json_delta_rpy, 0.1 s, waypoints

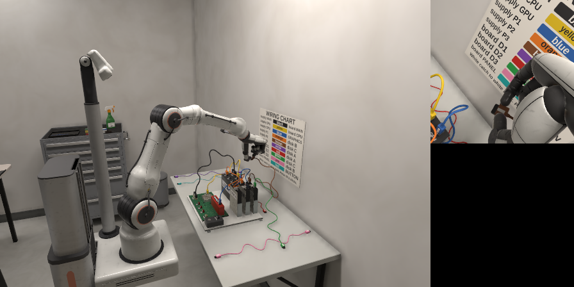R 718 332 288, 16 12 -98, 90 40 20, 7, tips 25 46 155, 25 85 156, 9 64 89, -15 61 80, -32 60 72. Base. Camera 33 -931 814, 33 90 -29, 94 -34 -1

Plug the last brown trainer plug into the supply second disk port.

{"arm": {"position": {"x": -12.1, "y": 20.2, "z": -4.6}, "rotation": {"roll": -5.0, "pitch": -6.1, "yaw": 9.0}, "grip": 0.00, "thumb": {"thumb_x": 1.9, "thumb_y": 16.5, "thumb_z": -7.5}, "index": {"index_x": 3.0, "index_y": -15.5, "index_z": -8.5}, "middle": {"middle_x": 0.0, "middle_y": 0.0, "middle_z": 0.1}, "ring": {"ring_x": -0.2, "ring_y": 0.2, "ring_z": 0.1}, "little": {"little_x": 1.5, "little_y": -1.3, "little_z": 1.2}}, "base": {"forward": -0.5, "left": -0.2, "turn_left": 0.0}}
